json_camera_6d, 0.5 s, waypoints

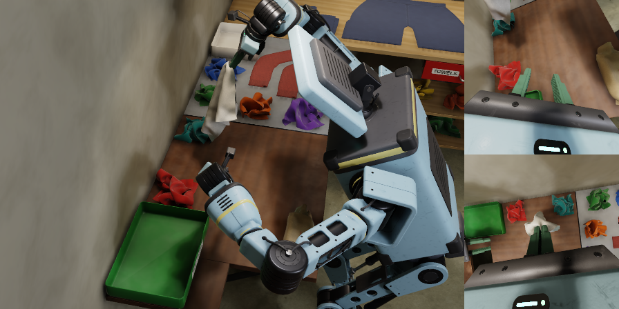R 5 -280 1779, -49 59 64, 12 -68 72, 2. L -25 80 1705, 12 7 99, 77 62 -13, 42. Base. Camera 1387, 3 -75 -67
{"right": {"position": [0.005, -0.280, 1.779], "rotation": [-0.863, -0.432, -0.260, 0.124, -0.681, 0.721], "gripper": 0.002}, "left": {"position": [-0.025, 0.080, 1.705], "rotation": [0.622, -0.783, -0.016, 0.775, 0.618, -0.135], "gripper": 0.042}, "base": [0.000, 0.000, 0.000]}

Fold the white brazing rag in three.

{"right": {"position": [0.005, -0.281, 1.780], "rotation": [-0.765, -0.644, 0.006, 0.417, -0.489, 0.766], "gripper": 0.000}, "left": {"position": [-0.030, 0.058, 1.728], "rotation": [0.424, -0.890, -0.168, 0.895, 0.440, -0.076], "gripper": 0.045}, "base": [0.000, 0.000, 0.000]}
